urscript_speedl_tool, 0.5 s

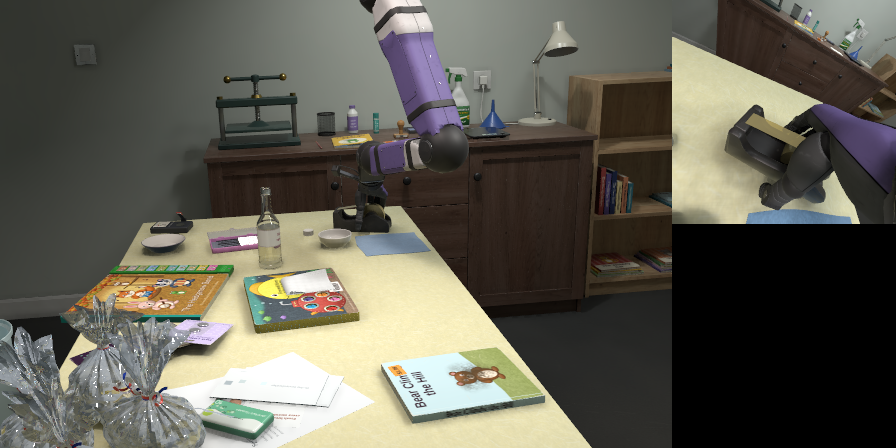R 48 517 1777, -17 98 3, 20 0 98, 80, tips 16 0 122, 21 95 122, 4 96 123, -13 95 120, -28 95 102. Base. Camera 541, -1 28 96, 100 4 0

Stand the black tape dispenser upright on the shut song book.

speedl(in_tool([0.000, 0.000, 0.000, 0.00, 0.00, 0.00]), a=5)
rq_move(75)
set_thumb([-0.001, 0.014, 0.000])
set_index([0.000, -0.017, 0.002])
set_middle([0.000, -0.018, 0.000])
set_ring([0.000, -0.017, 0.000])
set_little([0.002, -0.011, 0.004])
set_base([0.000, 0.000, 0.000])
